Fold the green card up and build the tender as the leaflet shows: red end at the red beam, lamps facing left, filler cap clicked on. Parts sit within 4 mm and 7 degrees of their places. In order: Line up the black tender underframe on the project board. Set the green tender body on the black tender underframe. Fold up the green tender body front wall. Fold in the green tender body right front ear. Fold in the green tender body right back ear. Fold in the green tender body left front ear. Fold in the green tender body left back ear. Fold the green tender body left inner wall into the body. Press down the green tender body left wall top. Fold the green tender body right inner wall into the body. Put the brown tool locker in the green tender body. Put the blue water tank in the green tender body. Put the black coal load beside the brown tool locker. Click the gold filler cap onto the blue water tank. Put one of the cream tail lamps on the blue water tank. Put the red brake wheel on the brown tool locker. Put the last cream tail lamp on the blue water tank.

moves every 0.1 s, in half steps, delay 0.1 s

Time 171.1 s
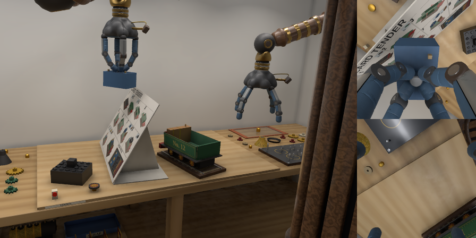C515 R589571563500600500422500438195t500393679i607500679m500607679r393500679e685460562 L455523539499600500545501411015t500517678i517500679m500483679r484501679e431470438

L583454476500470496500e496438506
L590470475500470496500e501464510
L596492475500468498500
L596512475500468498500
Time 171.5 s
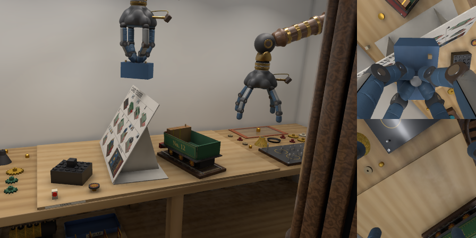C515 R589571563500600500422500438195t500393679i607500679m500607679r393500679e686460562 L475519534499600501565501424015t500517678i517500679m500483679r484501679e431461439

L592532475498470498500
L588542476498470498500
L585556476500468498500e512536525
L581562478500468498500e514538527
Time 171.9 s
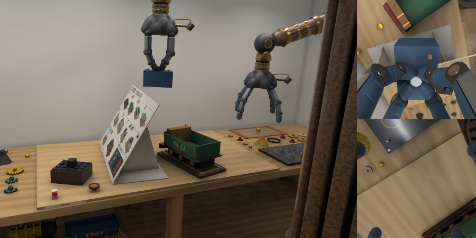C515 R589571563500600500422500438195t500393679i607500679m500607679r393500679e685460562 L491528529499600500580501439015t500517678i517500679m500483679r484501679e433468444

L579566476500470498500e516546527
L579568476500470498500e518552527
L579568478500470498500
L577568478502470500500
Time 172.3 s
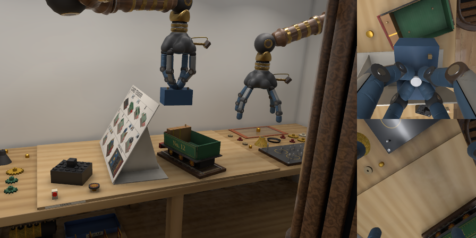C515 R589571563500600500422500438195t500393679i607500679m500607679r393500679e685460562 L510545524500600500593500462015t500517678i517500679m500483679r484501679e437478450

L577568476502470500500
L577566476500470498500e530556530
L571564479500472498500e530552528
L561560482500476500500e530554522
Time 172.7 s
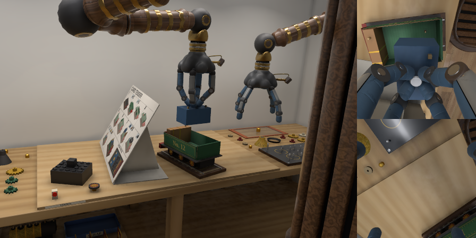C515 R589571563500600500422500438195t500393679i607500679m500607679r393500679e685460562 L525558520500600500598500481015t500517678i517500679m500483679r484501679e443491456

L537554487500486500500e521542511
L516544493502494500500e510526499
L502524496
L498506496
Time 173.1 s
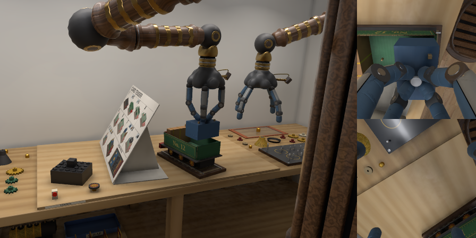C515 R589571563500600500422500438195t500393679i607500679m500607679r393500679e685460562 L530568519500600500599500489015t500517678i517500679m500483679r484501679e446497457

hold
hold
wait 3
L498500498
hold
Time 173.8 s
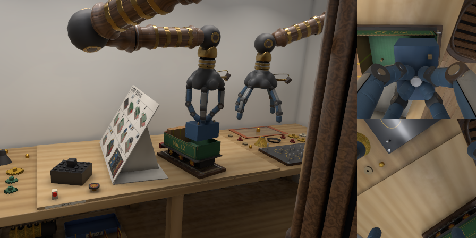C515 R589571563500600500422500438195t500393679i607500679m500607679r393500679e685460562 L529568519500600500599500488015t500517678i517500679m500483679r484501679e446497456

Lt500490495i481499489m500518490r518499490
hold
hold
L502512496
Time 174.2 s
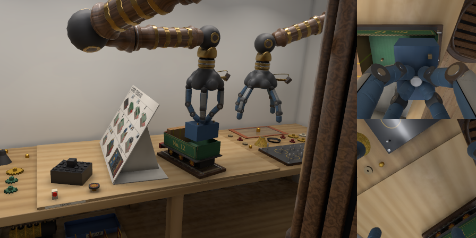C515 R589571563500600500422500438195t500393679i607500679m500607679r393500679e685460562 L529568519500600500599500488015t500517678i517500679m500483679r483501679e446497456

L500526496500498502500
L500536498
L500542498
L502540496e506516496
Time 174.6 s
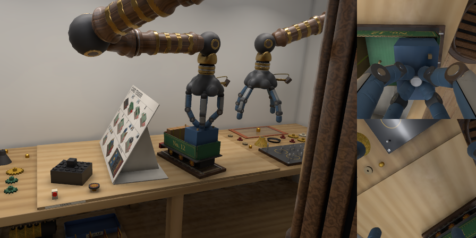C515 R589571563500600500422500438195t500393679i607500679m500607679r393500679e685460562 L529576519499600500599501489015t500517678i517500679m500483679r483501679e447501455

L502534496e504512498
L504528496e504512498
L502522496
L502516496
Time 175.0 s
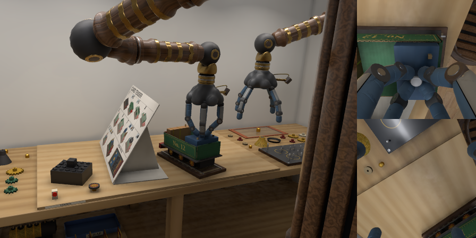C515 R589571563500600500422500438195t500393679i607500679m500607679r393500679e685460562 L530583518499600500599501489015t500517678i517500679m500483679r483501679e448504455

L502512496
hold
L500500498
hold
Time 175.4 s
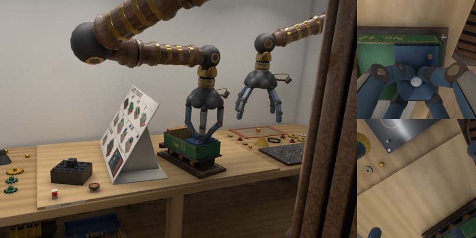C515 R589571563500600500422500438195t500393679i607500679m500607679r393500679e685460562 L530584518499600500599501489017t500518679i518500680m500482679r483501680e449505454

hold
Lt500493496i485499492m500514493r514499493
Lt500497499i495500498m500505498r505500498
Lt500501500i501500500m500499500r499500500
Lt500501500i501500500r499500500
Lt500502499i502500499m500498499r498500499
Lt500502499i502500499m500498499r498500499
Lt500506500i506500500m500494500r493500500
Lt500508501i509500500m500492500r490500500
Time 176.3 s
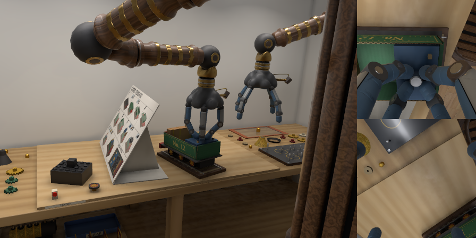C515 R589571563500600500422500438195t500393679i607500679m500607679r393500679e685460562 L530584518499600500599501489023t500521678i521500679m500479679r480501679e449505454

Li507500500r492499500
hold
Lt500502500
hold
hold
